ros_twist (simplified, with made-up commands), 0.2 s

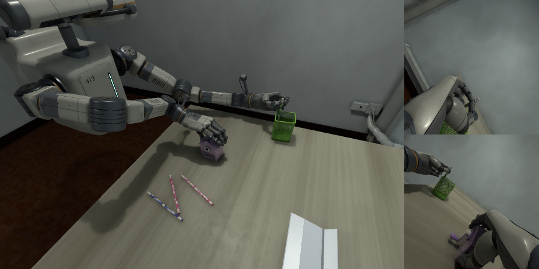R 503 81 51, 48 -1 -88, 88 2 48, 67, tips 15 4 124, 21 78 126, 4 93 126, -12 92 122, -28 96 107. L 700 280 139, 62 -75 25, -77 -64 0, 0, tips 17 -37 106, 19 -53 109, 7 -45 63, -10 -43 56, -22 -42 51. Camera 733 -431 547, -37 68 -64, 90 44 -6

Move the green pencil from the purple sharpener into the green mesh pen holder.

right_twist: {linear: {x: 0.000, y: 0.000, z: 0.000}, angular: {x: 0.00, y: 0.00, z: 0.00}}
right_gripper: {position: 0.052}
right_thumb: {thumb_x: 0.000, thumb_y: 0.000, thumb_z: 0.000}
right_index: {index_x: 0.000, index_y: 0.000, index_z: 0.000}
right_middle: {middle_x: 0.000, middle_y: 0.000, middle_z: 0.000}
right_ring: {ring_x: 0.000, ring_y: 0.000, ring_z: 0.000}
right_little: {little_x: 0.007, little_y: -0.001, little_z: -0.004}
left_twist: {linear: {x: -0.001, y: -0.001, z: -0.023}, angular: {x: 0.00, y: 0.00, z: 0.00}}
left_gripper: {position: 0.000}
left_thumb: {thumb_x: 0.000, thumb_y: 0.000, thumb_z: 0.000}
left_index: {index_x: 0.000, index_y: 0.000, index_z: 0.000}
left_middle: {middle_x: 0.000, middle_y: 0.000, middle_z: 0.000}
left_ring: {ring_x: 0.000, ring_y: 0.000, ring_z: 0.000}
left_little: {little_x: 0.000, little_y: 0.000, little_z: 0.000}
